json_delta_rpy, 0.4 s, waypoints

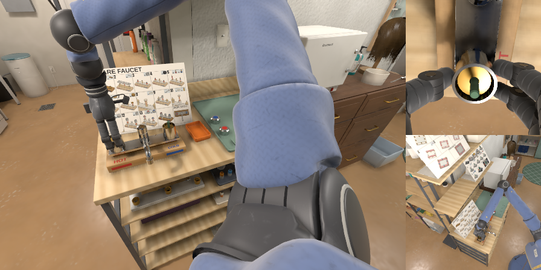R 660 -326 106, 0 0 -100, -84 55 0, 44, tips 0 -34 177, 15 32 178, -15 33 178. Base. Head -56 37. Camera 103 -78 520, 44 -66 -61, -83 -56 0

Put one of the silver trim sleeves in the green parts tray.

{"arm": {"position": {"x": 0.6, "y": 0.0, "z": 48.9}, "grip": 0.18, "thumb": {"thumb_x": 0.0, "thumb_y": 13.0, "thumb_z": -3.0}, "index": {"index_x": 0.0, "index_y": -10.1, "index_z": -3.0}, "middle": {"middle_x": 0.0, "middle_y": -10.0, "middle_z": -2.0}}}
